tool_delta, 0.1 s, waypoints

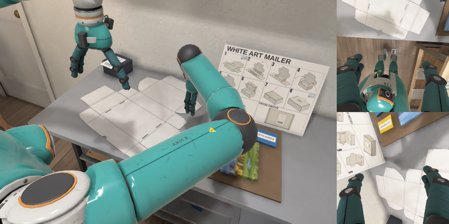R 150 527 688, 30 88 36, -55 47 -69, 126, tips 0 -75 146, 12 74 147, -12 74 147. L -160 341 508, 0 100 0, 93 0 -37, 126, tips 0 75 145, 12 -74 147, -12 -74 147. Base. Camera 1503, 3 67 75, 100 -5 0

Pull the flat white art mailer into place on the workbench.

R499505508500500500483t500512500i500488500m500488500 L549478523495503491483t500488500i500513500m500513500 B500499500
